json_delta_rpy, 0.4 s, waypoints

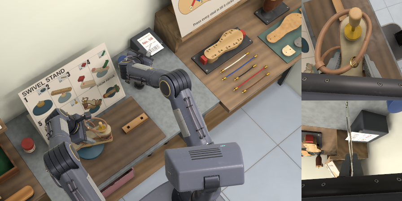R 685 -411 969, 35 -75 -56, 91 42 0, 4. L 528 10 927, -21 -45 -86, -90 43 0, 50. Base. Camera -161 325 2590, 35 -32 -88, -62 -78 4

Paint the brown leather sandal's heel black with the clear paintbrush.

{"right": {"position": {"x": -7.1, "y": 16.2, "z": -30.2}, "rotation": {"roll": 0.1, "pitch": 0.0, "yaw": 0.1}, "grip": 0.00}, "left": {"position": {"x": -0.5, "y": -0.3, "z": -1.2}, "rotation": {"roll": 0.3, "pitch": 0.4, "yaw": 0.5}, "grip": 0.30}, "base": {"forward": -0.2, "left": 0.0, "turn_left": 0.0}}
